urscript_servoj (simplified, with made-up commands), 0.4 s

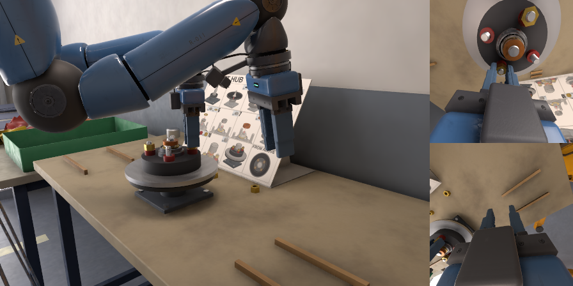R joints 25 8 110 0 -110 0, 463 -392 187, 14 -6 -99, -42 -91 0, 34. L joints -40 28 73 0 -101 -166, 484 -119 140, 0 0 -100, 43 90 0, 23. Torso joints 837. Base. Camera 32 -735 341, 62 74 -26, 76 -65 -2
right: servoj([0.4342, 0.1477, 1.9227, 0.0027, -1.9144, -0.0036])
right: rq_move(163)
left: servoj([-0.6908, 0.4955, 1.2666, 0.0013, -1.7587, -2.8999])
left: rq_move(194)
set_torso([0.837])
set_base([0.000, 0.000, 0.0000])

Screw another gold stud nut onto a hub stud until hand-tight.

left: servoj([-0.6907, 0.4974, 1.2679, 0.0009, -1.7623, -2.7982])
left: rq_move(173)
